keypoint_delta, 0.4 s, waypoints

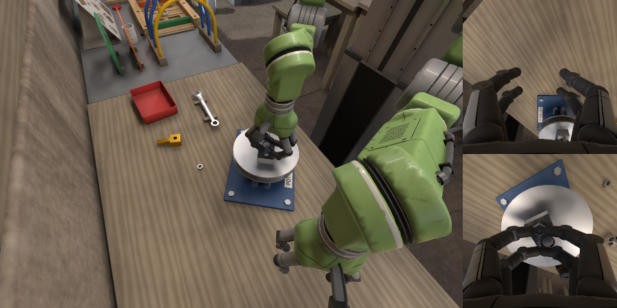R 99 478 372, 0 100 0, -83 0 56, 12, tips 19 -14 130, 18 14 131, -18 6 130, -18 -6 130. L 135 441 91, 0 100 0, -98 0 17, 62, tips 18 39 147, 18 -39 146, -18 -39 146, -18 39 146. Base. Camera 1416, 0 80 60, 100 0 0

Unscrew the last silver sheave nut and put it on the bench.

R497487501493499510509499491t500506497i500492495m500492496r500508496 L500500500496500500504500499t500500500i500500500m500500500r500500500 B500500500
